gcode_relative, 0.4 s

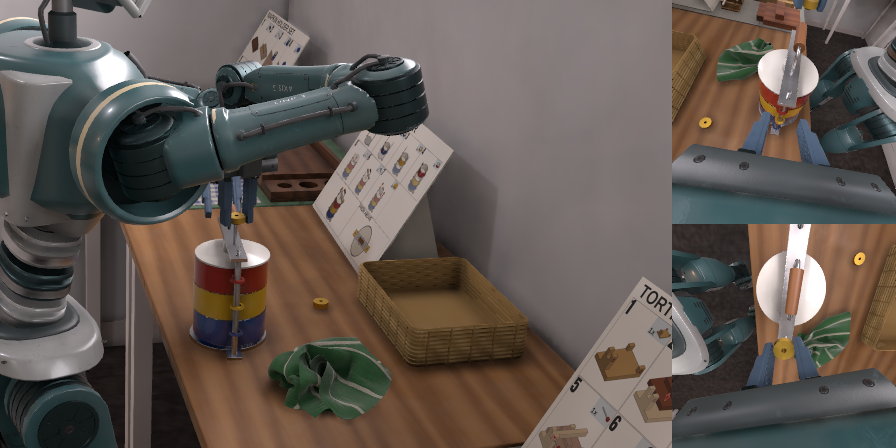R 276 -70 1089, 1 0 -100, 100 -6 1, 27. L 355 104 1028, -30 -70 -64, -92 40 0, 38. Base. Camera -531 -1379 1668, 57 74 -35, 81 -58 8

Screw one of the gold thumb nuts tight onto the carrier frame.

T1 G91 G1 X-0.1 Y-10.6 Z-30.3 A0.0 B0.0 C0.0 S13.9
